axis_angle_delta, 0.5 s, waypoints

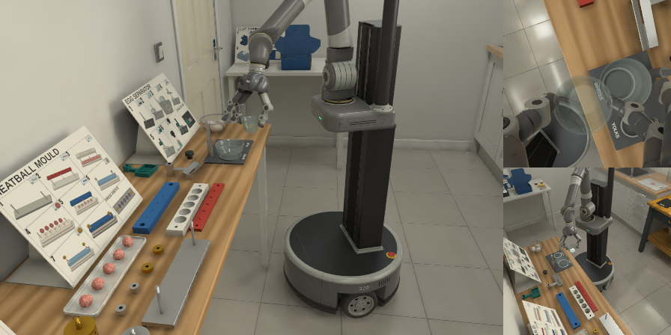R 469 178 1029, 22 25 -94, 75 -66 0, 64, tips 0 -50 176, 30 95 177, 0 37 178, -30 95 177. Base. Camera 661 1611 1556, -12 -89 -45, -99 15 -5

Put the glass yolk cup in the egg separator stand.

position: -1.2 -8.1 0.3; rotation: 0.02 -0.01 -1.00 12.8; gripper: 4.9; thumb: 0.0 1.2 -0.2; index: 0.0 0.0 0.0; middle: 0.0 -1.8 -0.4; ring: 0.0 0.0 0.0
base: 0.0 0.0 0.0
